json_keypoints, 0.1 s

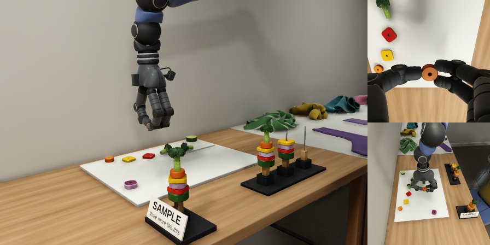R 853 -74 139, -1 1 -100, -92 39 1, 19, tips 0 -22 157, 15 18 160, -15 20 160. Camera 291 642 349, 52 -82 -21, -85 -53 -4
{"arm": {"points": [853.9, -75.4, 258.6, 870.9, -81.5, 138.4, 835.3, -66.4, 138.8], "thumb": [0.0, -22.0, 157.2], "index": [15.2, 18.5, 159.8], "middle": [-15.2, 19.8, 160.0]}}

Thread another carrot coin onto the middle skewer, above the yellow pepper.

{"arm": {"points": [808.5, -89.6, 279.7, 817.1, -93.0, 159.5, 795.2, -84.1, 160.0], "thumb": [0.0, -17.9, 155.3], "index": [15.2, 14.5, 157.9], "middle": [-15.2, 13.9, 157.1]}}
